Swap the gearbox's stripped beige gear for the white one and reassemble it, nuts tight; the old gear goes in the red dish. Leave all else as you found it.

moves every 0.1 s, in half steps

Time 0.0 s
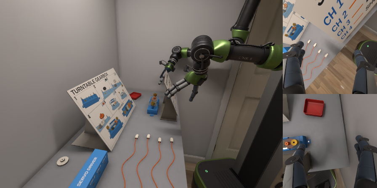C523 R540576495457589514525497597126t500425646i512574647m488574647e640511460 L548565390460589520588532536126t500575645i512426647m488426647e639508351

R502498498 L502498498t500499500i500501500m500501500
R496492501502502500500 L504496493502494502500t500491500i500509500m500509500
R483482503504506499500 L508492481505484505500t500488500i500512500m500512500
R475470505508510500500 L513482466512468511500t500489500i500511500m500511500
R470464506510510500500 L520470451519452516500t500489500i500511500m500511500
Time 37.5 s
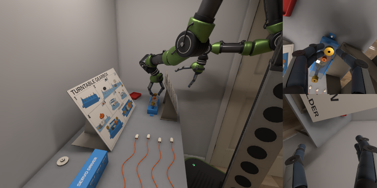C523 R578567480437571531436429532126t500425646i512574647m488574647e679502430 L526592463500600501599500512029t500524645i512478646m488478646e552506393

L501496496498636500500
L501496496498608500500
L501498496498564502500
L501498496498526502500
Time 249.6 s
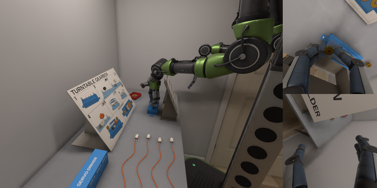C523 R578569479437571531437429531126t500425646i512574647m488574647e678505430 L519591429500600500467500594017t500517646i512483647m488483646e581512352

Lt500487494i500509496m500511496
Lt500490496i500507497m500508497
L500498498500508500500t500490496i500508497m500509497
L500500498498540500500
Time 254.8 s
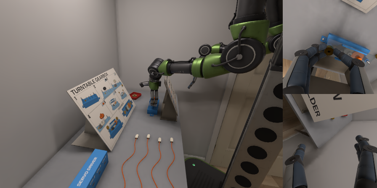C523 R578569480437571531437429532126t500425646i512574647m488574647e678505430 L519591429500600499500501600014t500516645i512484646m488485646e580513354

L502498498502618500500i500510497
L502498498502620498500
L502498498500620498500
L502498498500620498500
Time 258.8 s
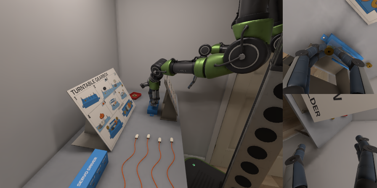C523 R578569480437571531437429532126t500425646i512574647m488574647e678505430 L519591429500600500467500594017t500517646i512484647m488483647e581512352

Lt500488495i500511496m500512495
hold
L502498500500522502500i500510497
L502498500500558502500
L504498501502592500500
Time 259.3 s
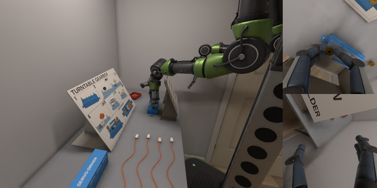C523 R578569479437571531437429531126t500425646i512574647m488574647e678505430 L519591429499600499478501597014t500517645i512486646m488485646e581513353

L504498501502612498500t500491496i500507497m500508497
L504498501502618498500
L502498500500620500500
L502498498500618500500t500491497i500508497
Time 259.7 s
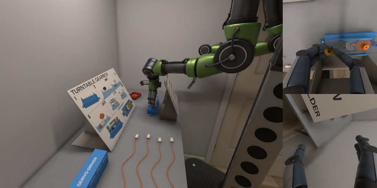C523 R578569479437571531436429531126t500425646i512574647m488574647e678505430 L519591429499600500543500590014t500516644i512485646m488485646e576514359

L502498498500618498500t500490496i500509497m500509497
L502498498500618498500t500488496i500510497m500511497
L502498498500618498500t500487495i500511496m500512496
L503498496498618500500
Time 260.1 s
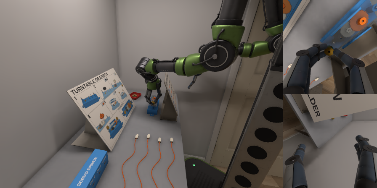C523 R578569480437571531437429532126t500425646i512574647m488574647e678505430 L519591429499600501587500549014t500516644i512485646m488485646e567514367

L503498496498618500500
L503498496498598500500
L502498498498560498500
hold
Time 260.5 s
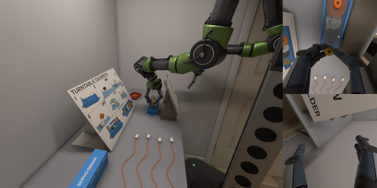C523 R578569480437571531436430532126t500425646i512574647m488574647e678505430 L519591429500600501599500484014t500516644i512485646m488485647e562513372

L502498498500506500500
hold
hold
hold
L502498498500498500500t500493498i500506498m500506498
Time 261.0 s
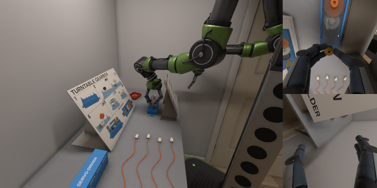C523 R578569480437571531436429532126t500425646i512574647m488574647e678505430 L519591429500600501598500482014t500516644i512485646m488485647e561513373

L502498498500488500500t500499500i500501500m500501500
L502498500500448500500t500502500i500498500m500499500
L502498500500406500500t500503500i500497500m500497500
L502500500500374500500t500504500i500496500m500497500
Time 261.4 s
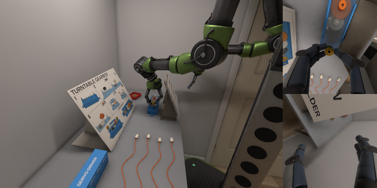C523 R578569480437571531436429532126t500425646i512574647m488574647e678505430 L519591429500600500600500506018t500518645i512484647m488483647e563514371

L500500500500362500500t500505500i500493500m500495500
L500498500500360500500i500494500
L500498500502358500500i500496500
L500498500502358500500i500499500
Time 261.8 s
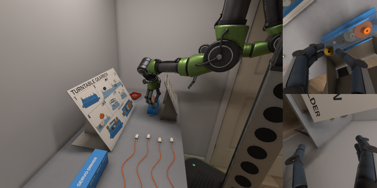C523 R578569480437571531437429532126t500425646i512574647m488574647e678505430 L519591429500600499565501576028t500523645i512477647m488478647e572514363

L500498500502360502500
L498498500502366502500
L498498500502374502500t500500501
L498498502504404503500
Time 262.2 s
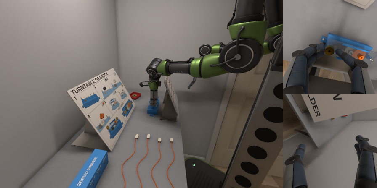C523 R578569480437571531437429532126t500425646i512574647m488574647e678505430 L519591429501600498491502600029t500523645i512477647m488478647e580513354

L498498502503444505500
hold
hold
hold
